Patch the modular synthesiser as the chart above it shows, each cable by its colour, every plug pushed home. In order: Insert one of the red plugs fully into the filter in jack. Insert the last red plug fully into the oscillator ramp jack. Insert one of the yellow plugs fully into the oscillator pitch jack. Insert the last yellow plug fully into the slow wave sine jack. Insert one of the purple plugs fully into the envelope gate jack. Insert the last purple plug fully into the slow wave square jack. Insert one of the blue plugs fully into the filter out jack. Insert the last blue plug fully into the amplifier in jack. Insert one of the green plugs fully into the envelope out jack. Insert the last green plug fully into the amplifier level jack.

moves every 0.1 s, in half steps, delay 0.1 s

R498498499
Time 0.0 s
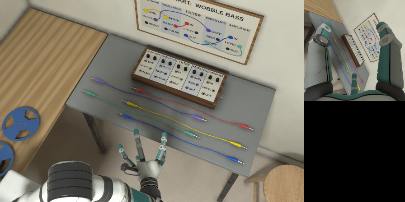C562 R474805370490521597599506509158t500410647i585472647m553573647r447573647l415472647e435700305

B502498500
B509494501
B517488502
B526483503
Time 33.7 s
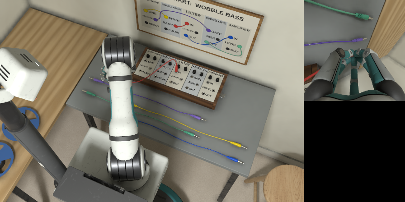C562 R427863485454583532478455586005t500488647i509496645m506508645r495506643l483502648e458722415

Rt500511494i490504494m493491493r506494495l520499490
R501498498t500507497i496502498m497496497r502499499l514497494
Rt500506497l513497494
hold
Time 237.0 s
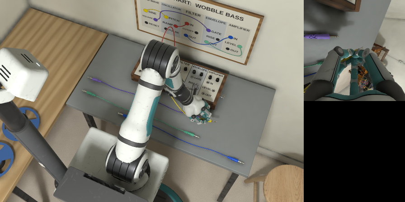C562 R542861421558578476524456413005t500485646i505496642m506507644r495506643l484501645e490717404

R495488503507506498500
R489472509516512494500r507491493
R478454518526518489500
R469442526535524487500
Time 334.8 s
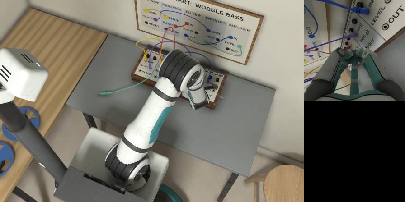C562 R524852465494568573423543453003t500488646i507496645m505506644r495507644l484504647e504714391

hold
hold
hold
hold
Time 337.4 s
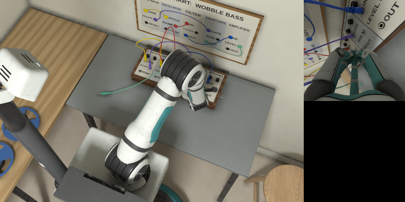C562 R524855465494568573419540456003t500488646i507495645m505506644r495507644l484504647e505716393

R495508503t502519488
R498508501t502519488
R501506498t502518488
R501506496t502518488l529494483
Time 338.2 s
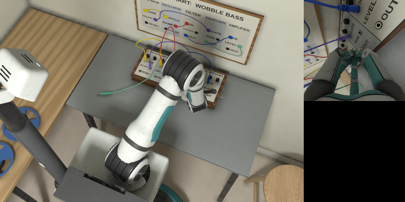C562 R524859465494568573419540456003t500488646i508495645m505506644r495507644l484503647e507719395

R501510498t502516490i484507488m490487489r510487489l525494487
R499508498t502518489i481508486m488486487r511485487l527495484
R499506498t502519487i479509484m487484485r513483485l530496482
Rt502519487
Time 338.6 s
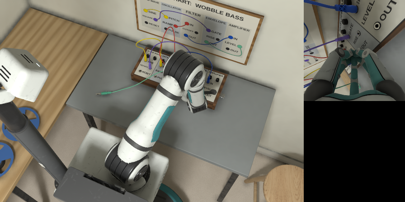C562 R524861465494568573419540457003t500487646i508495645m505505644r495507644l484503647e507721396

Rt502519487
Rt501515491i483507488m489487489r510486489l524500486
R500500500t501506497i493503496m496495496r504495496l510499496
Rt500499500i501500500m500501500r500501500l500499500
R499500502l500499500
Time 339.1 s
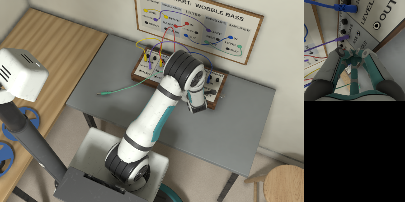C562 R524861465494568573419540456004t500487646i508495645m506506644r495507644l483503647e507721396

R499500504i500500499m500500499r499501499l500499499
R498498506t500500499m500500499r499500499l500499499
R498498506498500499500t500498499i501500499m500501499r499501499l499498499
R498492508486490492500t500493500i506498500m503506500r496505501l496494499
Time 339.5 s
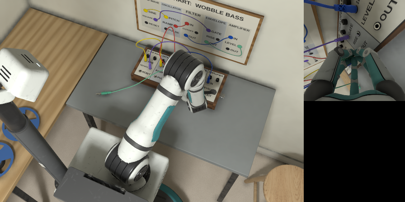C562 R524861465494568573419540456008t500486646i510494646m507508645r494509644l481504647e507721396

R496486507474478484500t500488501i511498501m506510501r493509502l494490499
R496484505470476481500t500489500r493509502l494490499
R499486502472478481500t500496500i508499501m504507502r495507502l498494500
R501488502474480484500t500501500m502504501
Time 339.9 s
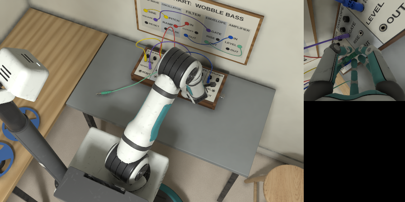C562 R523860467493579561429539441027t500475646i519493646m512515645r488516645l476495646e502716396

R499490502475482484500m501502501l502500501
R500490500479484487500
R498490499481486488500l501500500
R501494498488490492500
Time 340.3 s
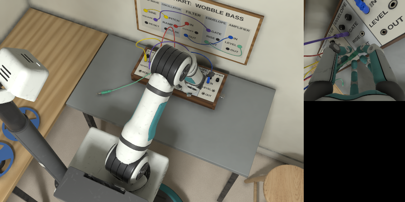C562 R524858467495589545443535426032t500476646i523492646m514519646r486519646l476493647e497713396

R500496500495496496500
hold
hold
hold
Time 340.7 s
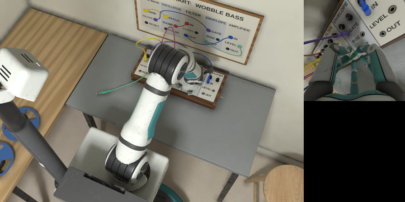C562 R524857467497592540447533422032t500476646i523492646m514519647r486519646l477493646e496713397

hold
R499500496
hold
R499498498
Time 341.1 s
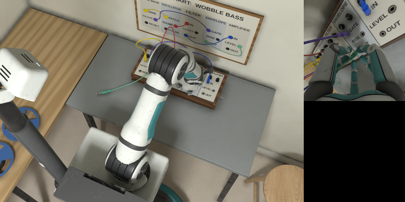C562 R524857467497592540447533422032t500476646i523492646m514519647r486519646l477493646e496713397

hold
hold
Ri500501500m500499500r501500500l501500500
Rt500504500i496502500m497496500r503497500l504501500
Rr503496500
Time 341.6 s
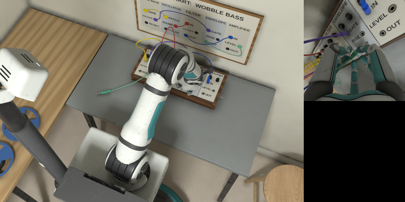C562 R524857467497592540447533422032t500476646i523492646m514519647r486519646l477493646e496713396

Rt500504500i495501500m497496500r503496500l504501500
Rt500504500i495501500m497496500r503496500l505501500
Rt500504500i495501500m497496500r503496500l505501500
Rt500504500i495502500m497496500r503496500l505502500
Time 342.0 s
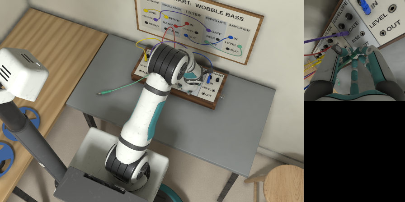C562 R524857467497592540447533422022t500481646i518494647m511515647r489515647l482494647e496713396

Rt500504500i495502500m497495500r503495500l505502500
Rt500505500i495502500m497495500r503495500l505502500
Rt500499500i495502500m496495500r503495500l505502500
Ri499500499m498498499r504495499l501500499
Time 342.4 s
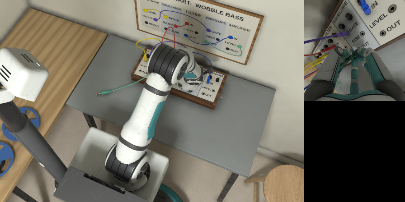C562 R524857467497592540447533422011t500485647i513496647m508510647r492510647l487496647e496713396

Rt500506497i492503495m495493495r505493495l508502495
Rt500523487i471510478m482476477r518476478l529510478
Rt500535474i457514457m473465456r526465456l543515457
Rt500538466i454515444m472462444r528462444l546515445
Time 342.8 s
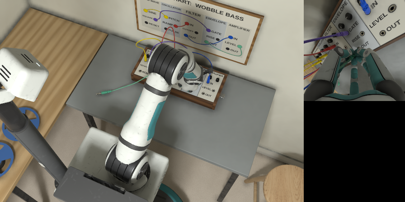C562 R524857467497592540447532422007t500486646i512496647m506508646r494508647l488496646e496713397

R501498498i455514446r527462445l545513446
R500500500t500537467i455514446r527463446
R499506502501500498500m473462445r527463447
R499512502499500496500l545513447
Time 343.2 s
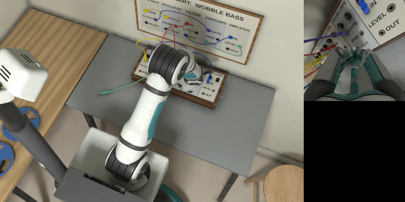C562 R524857467497592539447532422004t500487646i510497646m505507646r495506645l489498646e496713397

R499518502497500495500
R499524502495500494500
R499528502495500494500
R498534501
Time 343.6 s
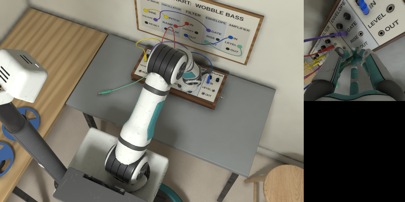C562 R524858467500593538448532421004t500487646i510497646m505507646r495506645l489497646e495714398

R498530499
R498524499
R498524499
hold
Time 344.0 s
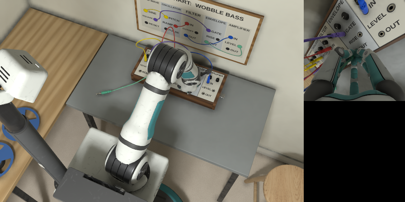C562 R524861467502593537448532421004t500486646i510497646m505506645r495506645l489496646e495715399

R498518499
R498510499
R498508499
hold
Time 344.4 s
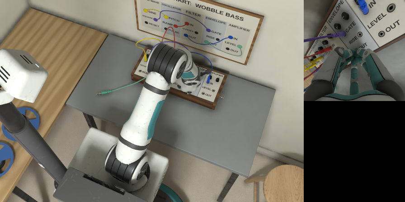C562 R524861467502593537448532421004t500486646i510497646m505506645r495506645l490496646e495715399

hold
R499504498t500536469i457514451m474465450r526465452l543514451
R499500496t500521483i472509473m483477473r516478474l528509473
R499500496t500498496i500500495m501502495r499503496l500500495
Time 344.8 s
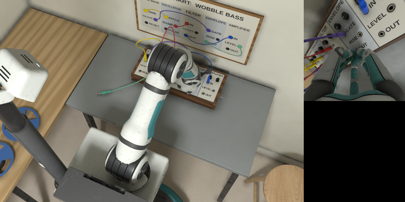C562 R524861467501593536448532421004t500486646i510497646m505506645r495506645l489497646e495715399

R499498496t500485501i517495501m511516501r489517502l484495501
R500494494t500484502i519494502m513519503r487519503l482494502
R500492494t500485502i519494503m510515504r490515504l482494503
R500486492t500495500i508497501r495506501l492498501
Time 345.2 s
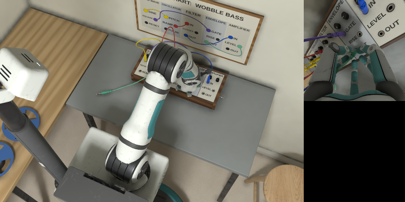C562 R524860467501593536448532420036t500472647i524492646m515520646r485520646l476492646e495714399

R500478487t500501500i501499500m501501500r499501500l499500500
R500464479
R498456470499502502500i498501500
R482458461499514510500
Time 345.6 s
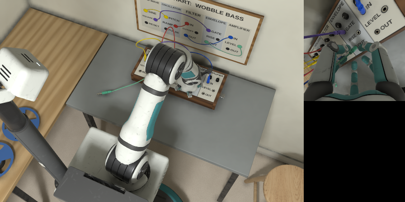C562 R524855464502593537448532421042t500471647i528490646m517524647r483523646l472491646e494711395

R464466460498528520500
R446470465498536529500
R431474473497538532500
R418480488494538534500
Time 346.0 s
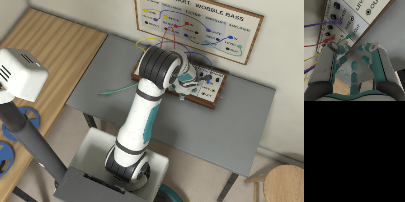C562 R515847456494593536428521434042t500471647i528491646m517523646r483523646l472491646e489703388

R410486500490536535500
R407492510488536534500
R406494516488536534500
R404496520485534535500
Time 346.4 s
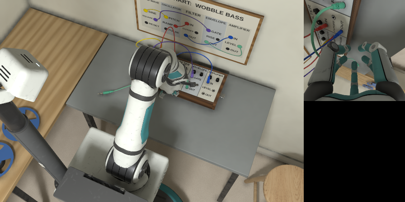C562 R495845457481593533410497456042t500471647i528491646m517523646r483523646l472491646e483701387

R406498520483534535500
R408500523480534534500
R405500524478534533500
R405500526476534532500
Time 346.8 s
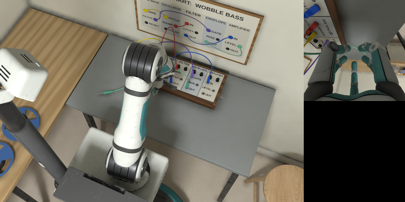C562 R473845462466590527406470483042t500471647i528491646m517523646r483523646l472491646e478702391

R407500526474532530500
R407504525471532527500
R407506525469532526500
R407508526469530526500
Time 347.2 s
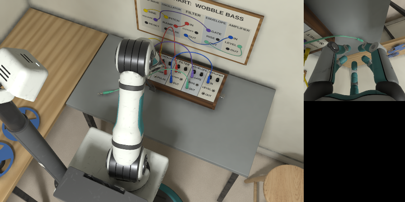C562 R452846468453586519414450514042t500471647i528491646m517523646r483523646l472491646e472706398

R409512525467530526500
R414520522464530523500
R421528520463528518500
R439532515469524514500
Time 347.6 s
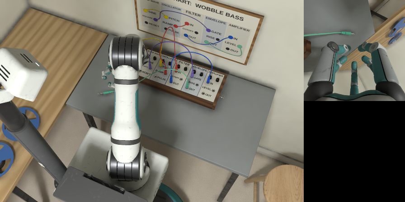C562 R432850473442581509430445545042t500471647i528491646m517523646r483523646l472491646e466714408

R460532509476518510500
R480522504486512506500
R491510502494506505500
R496502499
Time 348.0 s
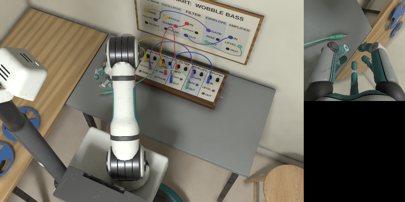C562 R424856476438578503440449562042t500471647i528491646m517523646r483523646l472491646e462722415

hold
R501498498500500500500
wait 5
R503498497
hold
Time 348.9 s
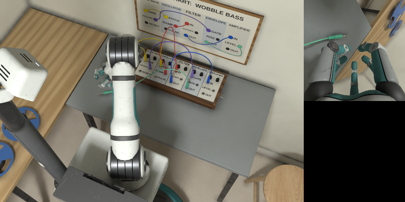C562 R423856476437578503440449562042t500471647i528491646m517523646r483523646l472491646e462723415

hold
hold
R502516492501502498500
R502536488
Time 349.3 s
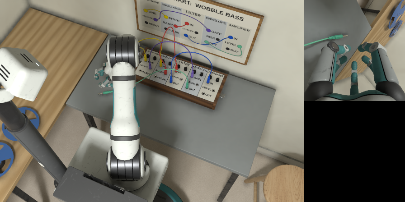C562 R424857476437578504440449562042t500471647i528491646m517523646r483523646l472491646e462723415

R500558485499504496500
R502568488500504494500
R500562492
R499546496
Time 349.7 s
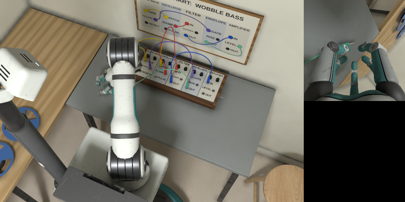C562 R424870473440580504440452564042t500471647i528491646m517523646r483523646l472491646e461729419

R501530496
R501516496
hold
hold
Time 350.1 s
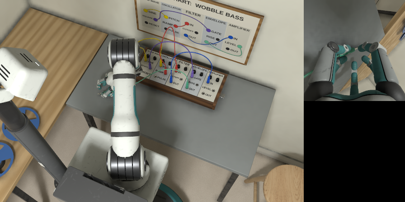C562 R424876473440580505440452564042t500471647i528491646m517523646r483523646l472491646e461734423

hold
R502504499t500503500i497501500m498498500r502498500l502501500
R502508499t500507500i494502500m496495500r504495500l506502500
R502508499t500510500i491503500m494492500r506492500l509503500
R501506498t500511500i489503500m493491500r507491500l511503500
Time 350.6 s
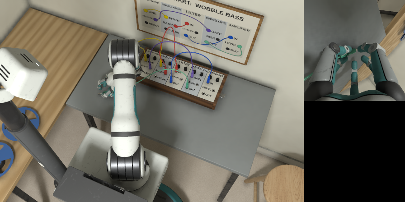C562 R424877473440580505440452564034t500476647i524492646m515521647r485521647l475492646e461736423

Rt500509500i489503500m493490500r507490500l511503500
R501500498t500503498i495501498m497496498r503496498l505500498
Rt500508494i491503493m494492493r506492493l514501491
Rt500514490i484505487m490487487r510487487l523502485
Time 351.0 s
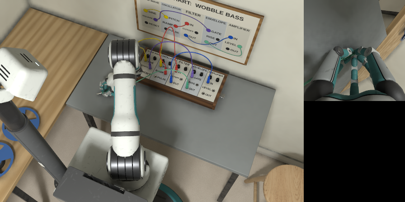C562 R424878473440580505440452564015t500482647i514495646m509512646r492512646l480497648e461736424

R501498496t500516490i484506487m490486487r510486487l524501485
Rt500515492i487505491r509489491l523497488
Rt500515491l521499488
R501496498m492490492
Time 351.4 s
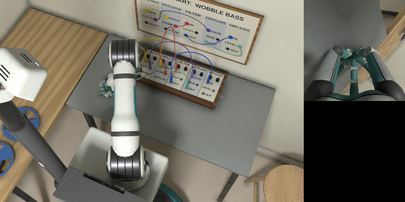C562 R424878473440580505440452564006t500485645i507495640m505507640r494507641l484502643e461737424

R501488498t500515491
R499478498
R499466498
R499456496
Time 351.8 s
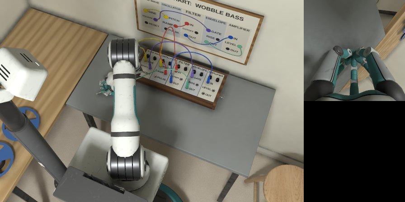C562 R424875473440580505440452564005t500485645i507495640m505507641r494507641l484502644e461735423

R501446498
R501442498
R502452499
R501466496
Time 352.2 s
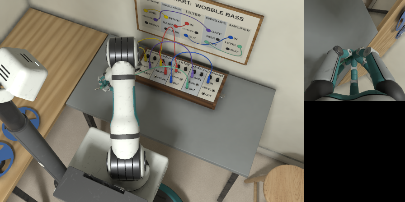C562 R424864473440580505440451564005t500485645i507495640m505507641r494507641l484502644e461727418

R501482496
hold
hold
R514484496506496500500
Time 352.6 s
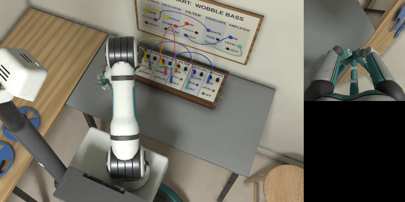C562 R424861473440580505440452564006t500485645i507495640m505507641r494507641l484502644e461724416

R530470490515492500500
R555458485523486501500
R577452481530482498500
R593458482533482495500
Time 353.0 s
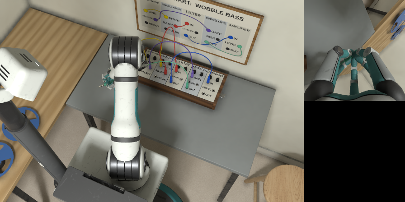C562 R432855471440579510435444552006t500485645i507495640m505507641r494507641l484502644e465719412

R599470482533484495500
R601480482533486493500
R603486485534486491500
R603488485533486489500
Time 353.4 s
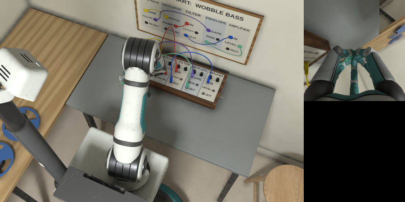C562 R454849468442578523428437529006t500485645i507495640m505507641r494507641l484502644e476712404

R603490483531486486500
R605490485532486482500
R605492485533486481500
R603492485533486481500
